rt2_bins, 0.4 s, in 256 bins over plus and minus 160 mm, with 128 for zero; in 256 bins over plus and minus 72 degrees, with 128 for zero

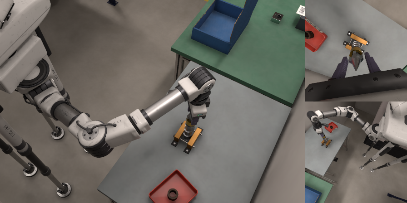R 787 166 1009, -1 -1 -100, -55 84 0, 48. Base. Camera 877 -356 1932, -23 47 -85, 90 43 0

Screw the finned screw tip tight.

0 128 128 128 128 128 128 255 128 128 128
